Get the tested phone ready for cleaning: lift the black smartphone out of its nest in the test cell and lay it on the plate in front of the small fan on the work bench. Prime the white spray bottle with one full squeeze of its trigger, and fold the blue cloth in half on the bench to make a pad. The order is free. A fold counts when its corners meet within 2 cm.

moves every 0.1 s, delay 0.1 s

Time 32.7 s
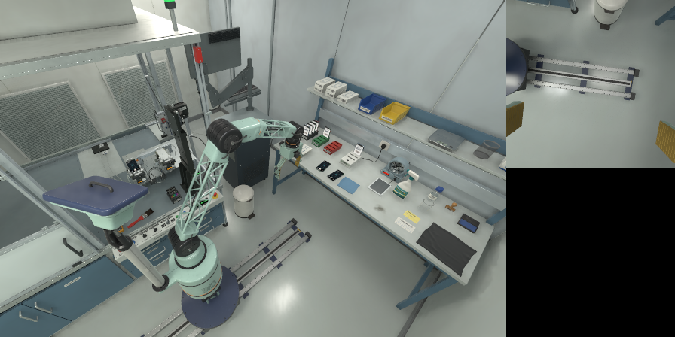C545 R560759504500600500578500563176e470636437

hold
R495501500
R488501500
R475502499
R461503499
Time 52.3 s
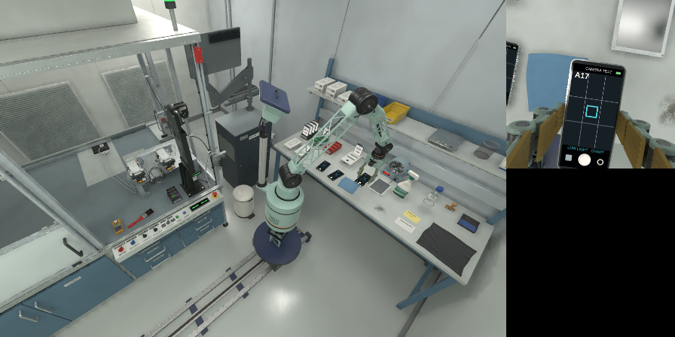C545 R730817543497600500564501423077e657643529

R546524507
R545524507501501497500
R545524507
R545523507
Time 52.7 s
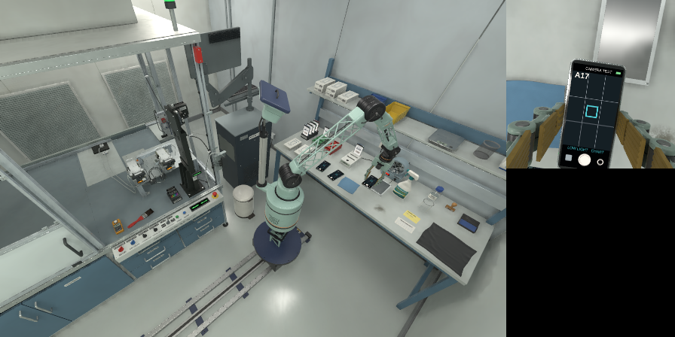C545 R753830547497600500563501423077e678660533

R543522507500501497500
R540520506
R530515505
R518508503
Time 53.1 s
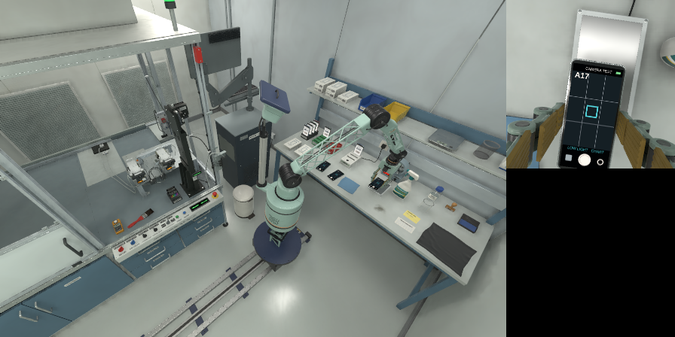C545 R771839550497600499563501422077e690674535

R508502501
hold
hold
hold
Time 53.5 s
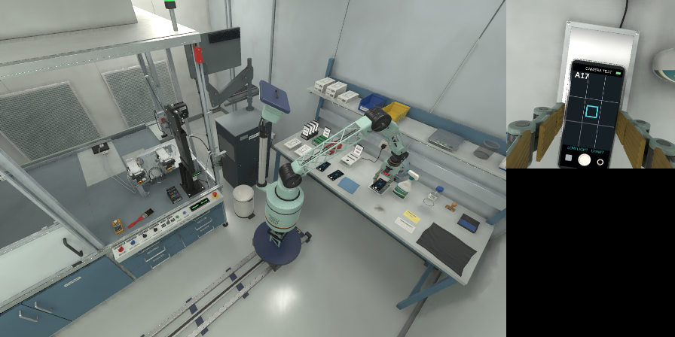C545 R774841551500600500563500422077e691674535

hold
hold
R503502502
R506505505
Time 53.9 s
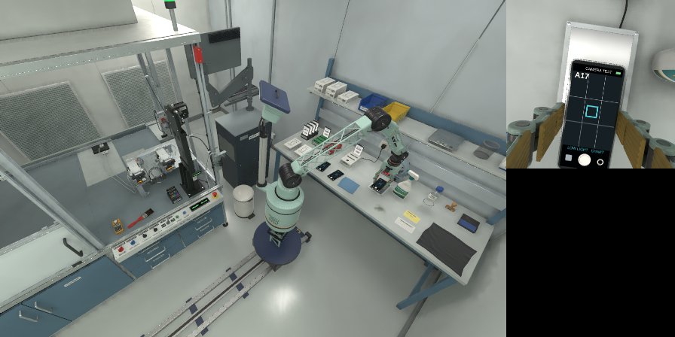C545 R774841551500600500563500422077e691674535

R511509509
R515512511
R518516513
R517516514
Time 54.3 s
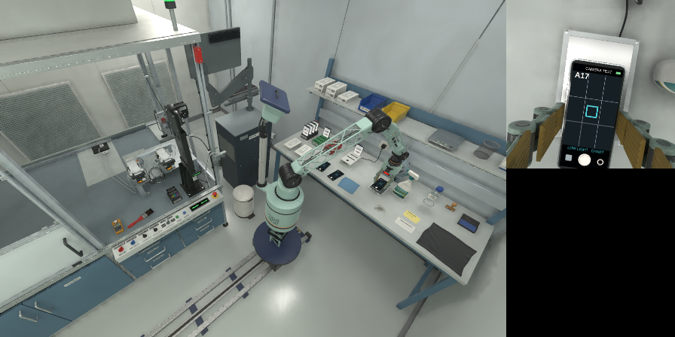C545 R779846555499600500563500422077e696682538

R512513510
R507510505
R503508502
R501506501
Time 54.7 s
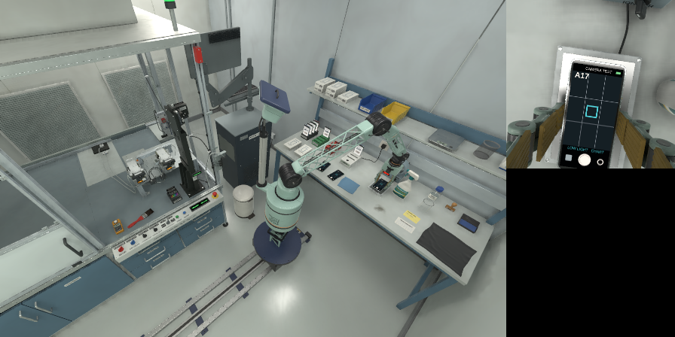C545 R784852559499600500563500422077e700687540

R500504500
R500503500500500500523
hold
hold
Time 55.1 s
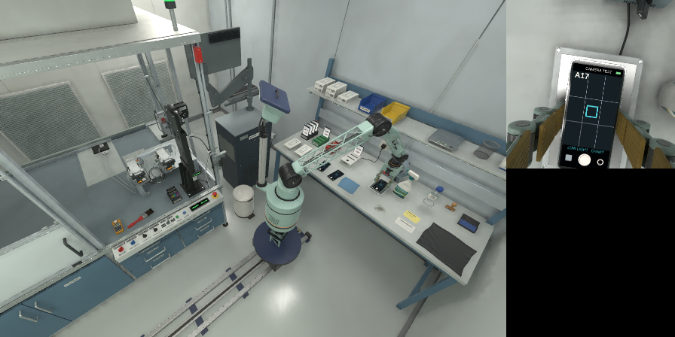C545 R784853559500600500563500422077e700688540

hold
hold
hold
hold
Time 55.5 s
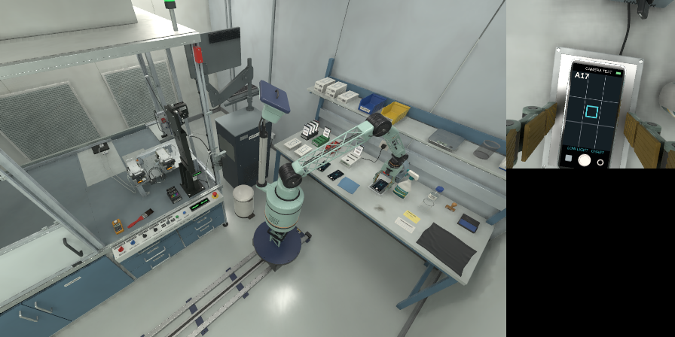C545 R784853559500600500563500422101e700688541

hold
R497494498
R495487496
R491476492500500499500
R488469489500500498500
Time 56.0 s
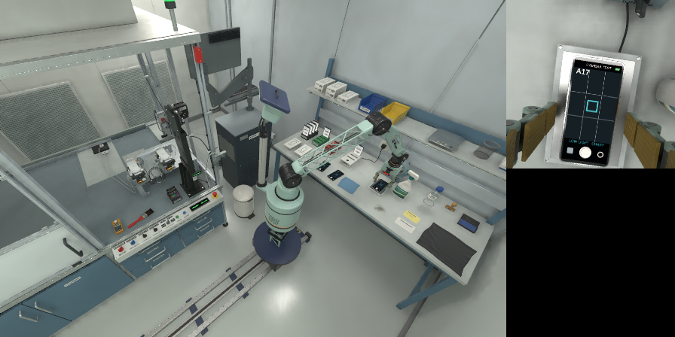C545 R782848557501600500563499422101e697683539

R487466485500500495500
R489468482499500492503
R490472479498500489500
R492475477498500487505
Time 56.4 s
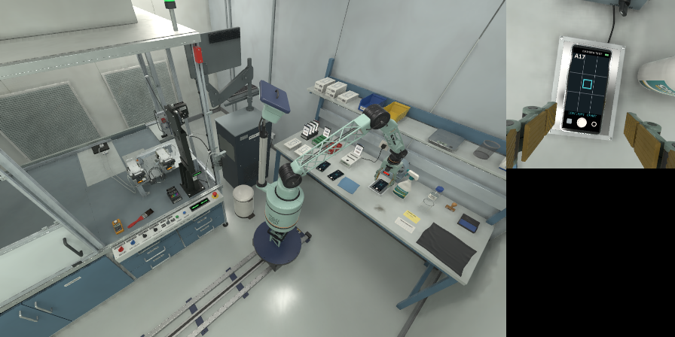C545 R777834549514599499562491422104e684666534

R493477475499499485500
R493477475500499485500
R494477477502499485500
R496478479503498485504
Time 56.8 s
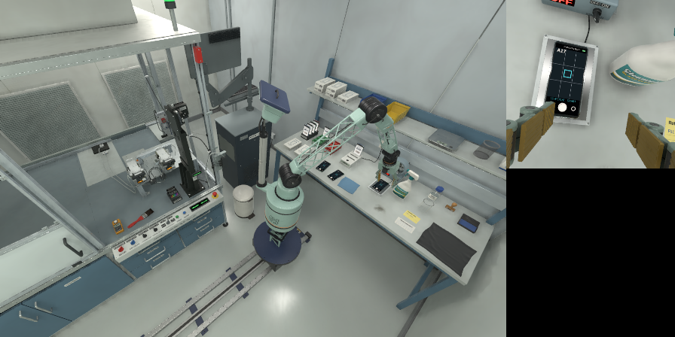C545 R774824538537593501560477423106e671653527

R498479480503498486500
R501480482504499486503
R505481484506499486500
R507482486507498487503
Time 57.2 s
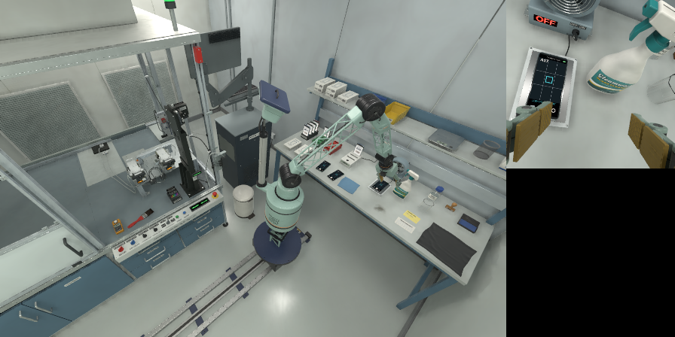C545 R775815530557582509555470422113e663646518

R508483489508497487500
R511484491510497486503
R515485492511497486500
R517486494512497486503
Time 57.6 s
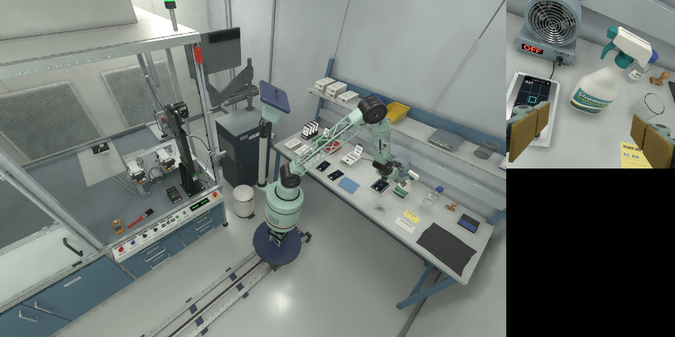C545 R780807526571567521553470420119e664646509

R518486496512496486500
R520486496513495486500
R520487497514494486500
R519488497514494487504
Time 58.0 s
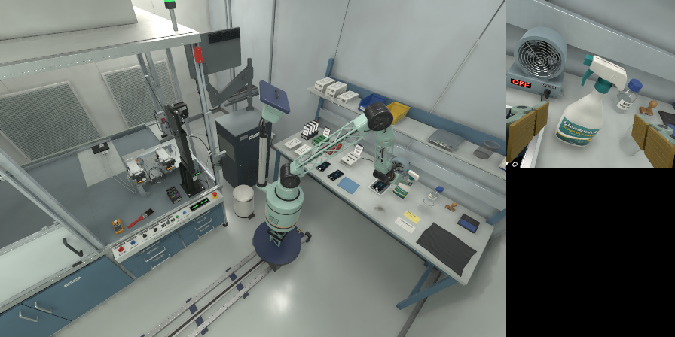C545 R788801525580547537552475419122e671653500

R514491497511495490500
R509495497508497492500
hold
hold
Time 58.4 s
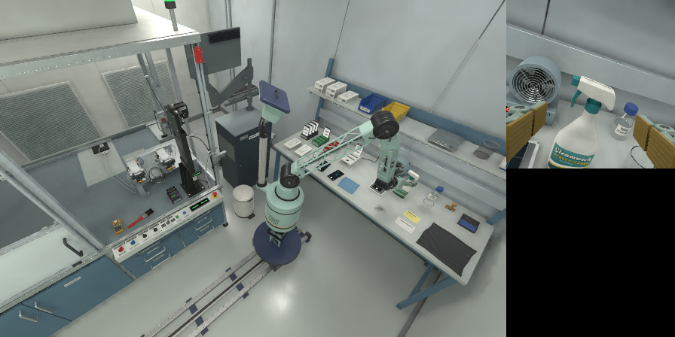C545 R792798524582535545554479418126e677659493

R501500500
hold
hold
hold
R505502502500500500497
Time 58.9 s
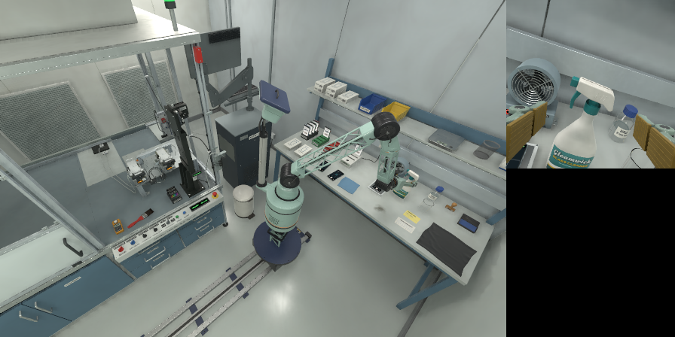C545 R792798524583534545554479418126e678660493

R510504505500500500492
R519509510
R525511513500500500492
R527512513
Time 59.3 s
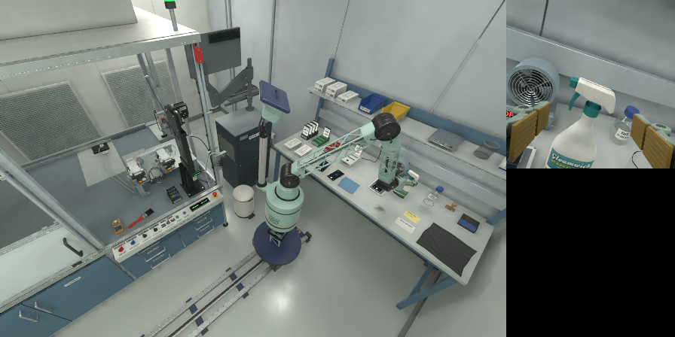C545 R798800527582534546554479418116e683664496

R524510513
R521509511
R519507510
R517506510
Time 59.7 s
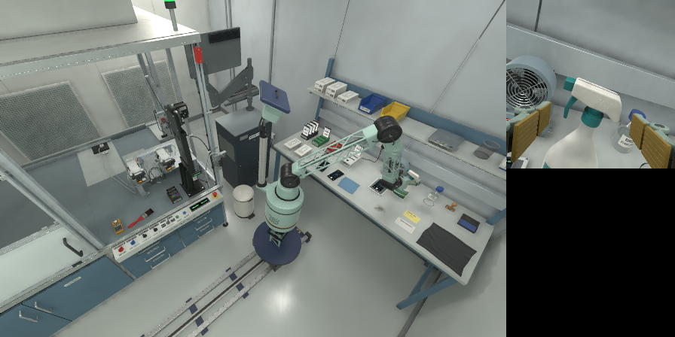C545 R808805533582534546554479419116e689670499

R515506509
R511505506
R506503503
R503501502
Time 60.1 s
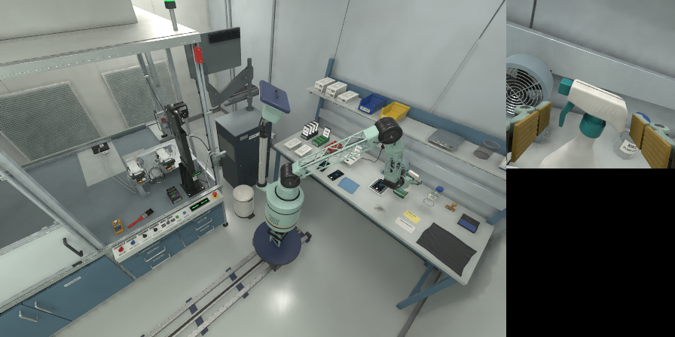C545 R814807536582534546554479419116e692673502

hold
hold
R500500500500500500474
R500500500
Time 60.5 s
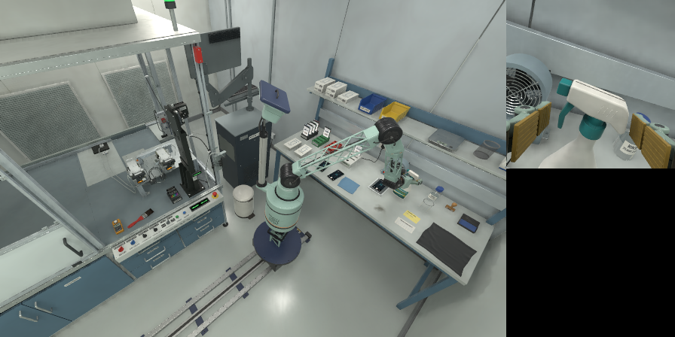C545 R815807536582534546554479418116e692673502

hold
hold
hold
hold
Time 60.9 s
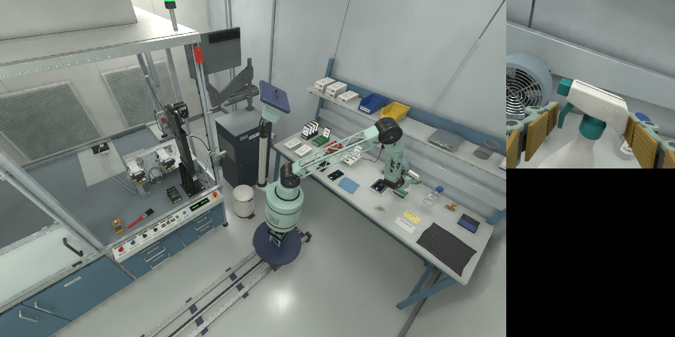C545 R815807536582534546554479418090e692673502

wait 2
R500500500500500500494
R500500499500500500488
R501500499
R501500499500500500484
hold
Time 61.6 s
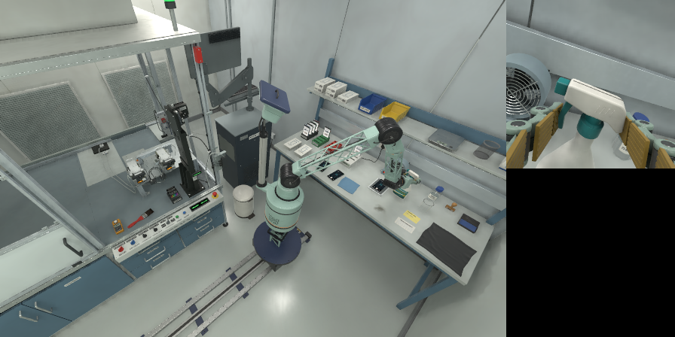C545 R815807536583533545554478419077e692673502

R500501499501500501490
R501501498501500501490
R501501499501500501490
R500501499501500501490
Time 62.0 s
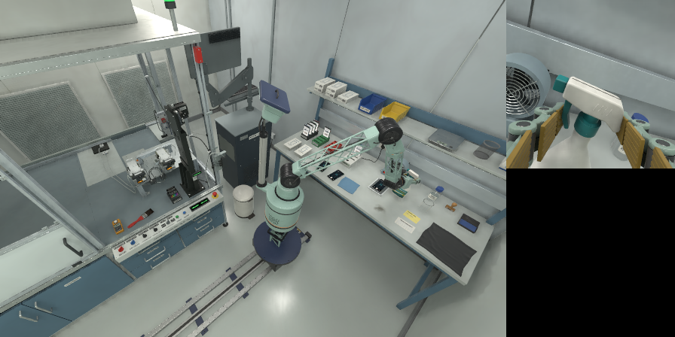C545 R815807535582533546554478419076e692673501

R500501500501500501490
R500501500
hold
hold
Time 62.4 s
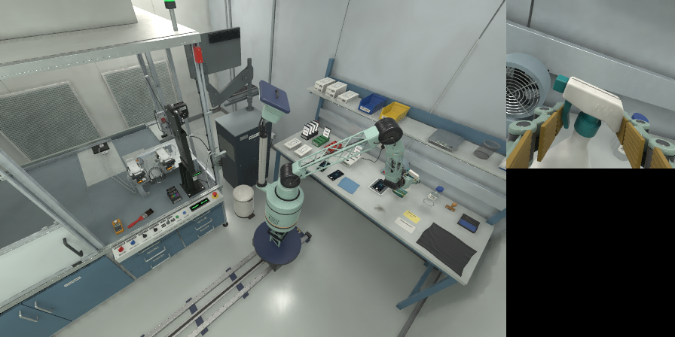C545 R815807535582533546554478419076e692673501

hold
R500501500501500500504
R499501501501500500510
hold
hold
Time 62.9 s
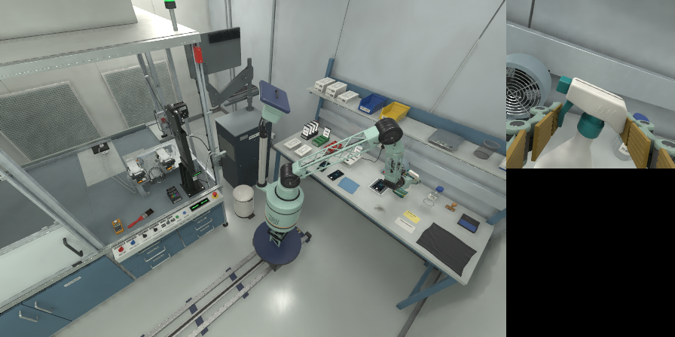C545 R815807536583533546554479418087e692674501

R500500501500500501495
R499500501500500501518
R499500501
R499500501
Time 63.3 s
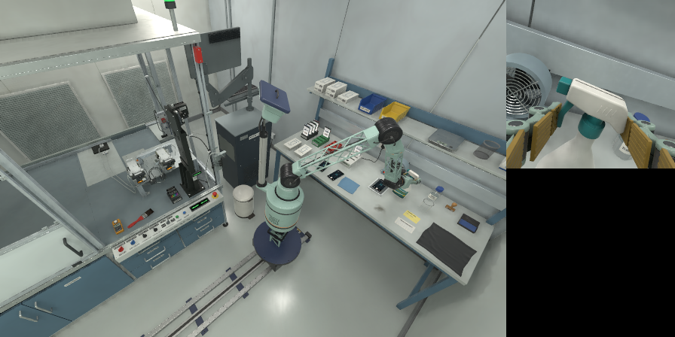C545 R815807536582534546554479419093e692673502

hold
hold
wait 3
R497499498500500500503
R492496496500500500510
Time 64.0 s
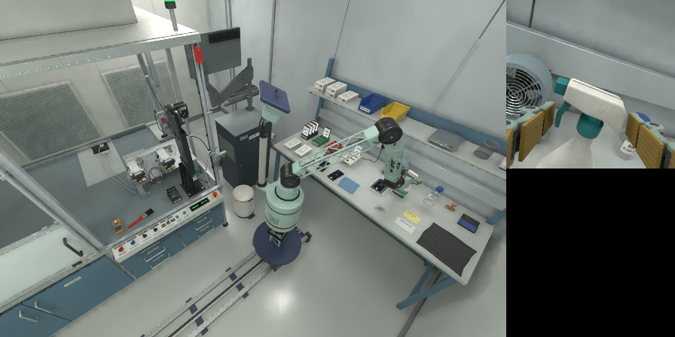C545 R814807536582534546554479418105e692673502

R483492491
R475490487
R466487482500501501500
R461487481499503504500
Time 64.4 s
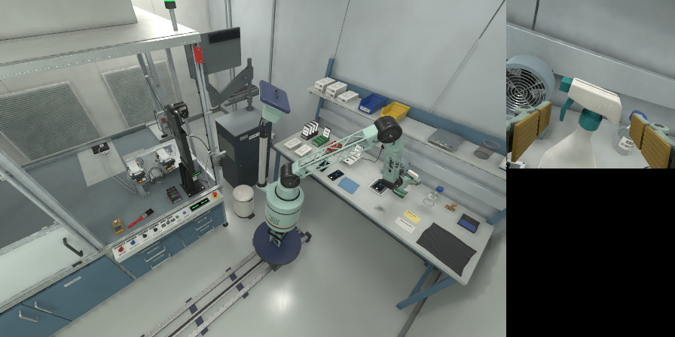C545 R806803531583534545553479418115e685666498

R459492489497503507500
R459500500494503509504
R460508510490503512500
R460512517488503514506
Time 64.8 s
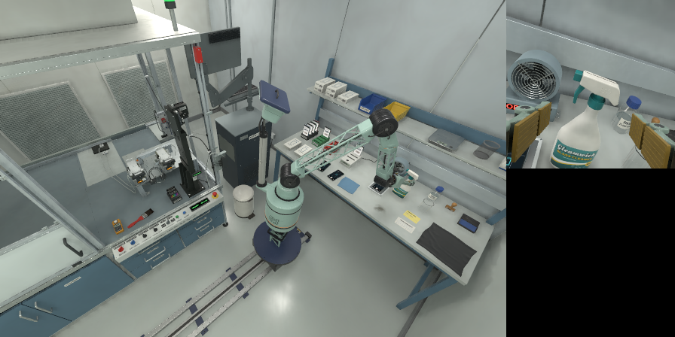C545 R788802528581544538551479417119e672654502

R460514520487502516500
R460515520487502516500
R460514520487501516500
R460514521488500517504
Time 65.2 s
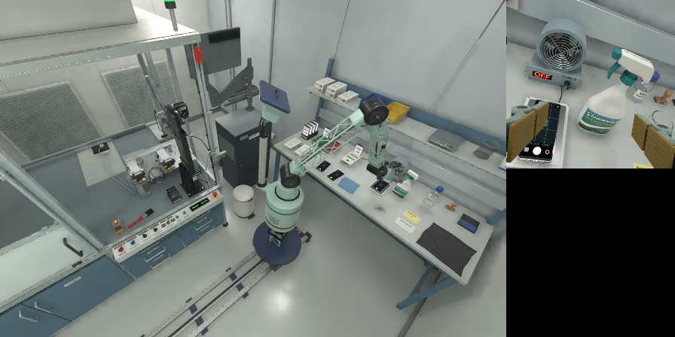C545 R770807536572565526553474419121e660644515

R459515520489500517500
R459515520490500517503
R460514521491499518500
R460514521491499518500
